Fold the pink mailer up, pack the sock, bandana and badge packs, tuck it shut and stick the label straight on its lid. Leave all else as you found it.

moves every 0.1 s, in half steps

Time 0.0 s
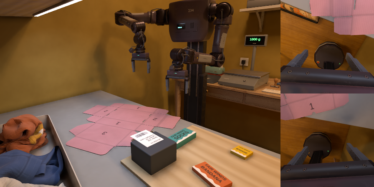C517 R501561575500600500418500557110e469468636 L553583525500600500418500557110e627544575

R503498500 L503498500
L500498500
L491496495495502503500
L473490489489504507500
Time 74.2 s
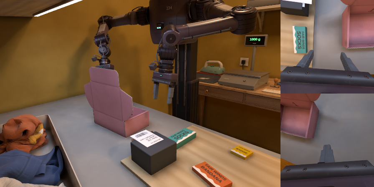C517 R445573535497593464411514543000e441477630 L523573458486599490437500578078e603490453

hold
hold
hold
hold
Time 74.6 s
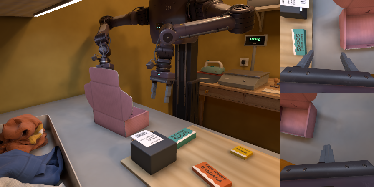C517 R444572538495593463412514546000e441477631 L521572459486598489439500580078e601490451

hold
hold
hold
hold
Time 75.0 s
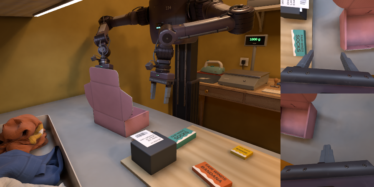C517 R443573537496593464412514546000e441477631 L520573458486598490439500580078e601490451

hold
hold
L523510465496498505500
L545520428493496509500
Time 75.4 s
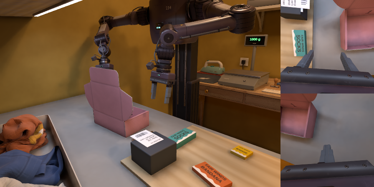C517 R443573537496593464412514546000e441477631 L522573455485598488439500579078e604489452

L556522414491496511500
L556522417491496511500
L554526420491496511500
L547536428491498511500
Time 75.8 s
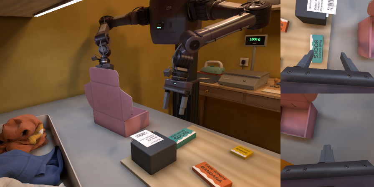C517 R444572537496593464412514546000e441477631 L534579436478596481436500577078e619486456

L534558448494498508500
L521574468496498505500
L508550486
hold
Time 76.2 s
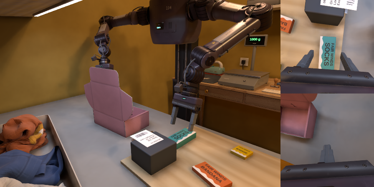C517 R443573537496593464412514546000e441477631 L539592427474594478436500577078e621488457

hold
hold
hold
hold
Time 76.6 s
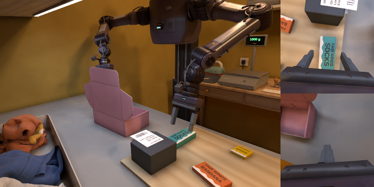C517 R444573537496593464412514546000e441477631 L539592428474594478436500577078e621488457

L499500502
L497500500
hold
hold
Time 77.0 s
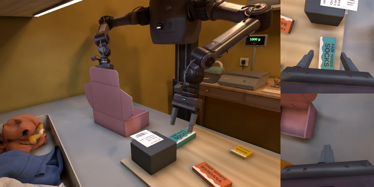C517 R443573537496593464412514546000e441477631 L539592427474594478436500577078e621488457

hold
L501500518500498500500
L499500533
L500498526500498500500
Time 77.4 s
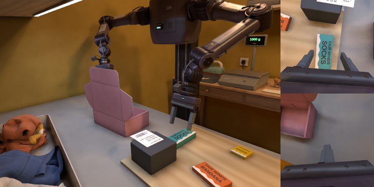C517 R443573537496593464412514546000e441477631 L538592432474594478435500576078e621489457

hold
hold
hold
hold
L504520495e488504496
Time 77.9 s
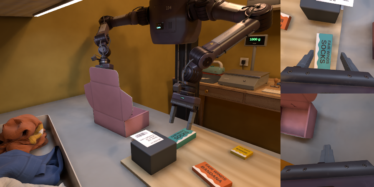C517 R443573537496593464412514546000e441477631 L538593432474594478435500576078e622489457

L506540489
L506546489
L507546491500500500476
L504538495
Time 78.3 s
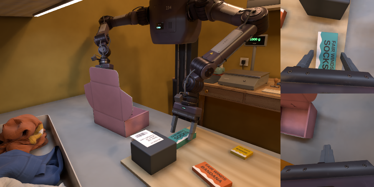C517 R443573537496593464412514546000e441477631 L540603429474594478435500576078e618492457

L503526500
L500512503
L502502501
hold
hold
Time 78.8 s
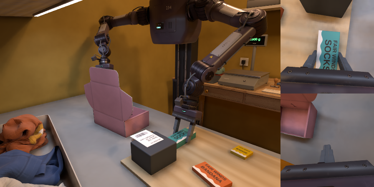C517 R443573537496593464412514546000e441477631 L540606429474594478435500576056e617494457

hold
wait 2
L502494501
L502454501
L499410502
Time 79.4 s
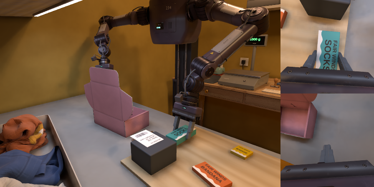C517 R443573537496593464412514546000e441477631 L540602429474594478435500576056e619492457

L492392507
L480400515500498500500
L447434532500496500500e473496486
L413472548500494500500e432522476
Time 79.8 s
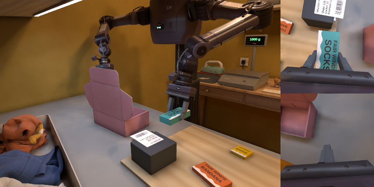C517 R444572537496593464412514546000e441477631 L531581434474594477433500574056e620486456

L395492557500492500500e408538478
L394496562500492500500e398540483
L401496569
L406496576500498500500
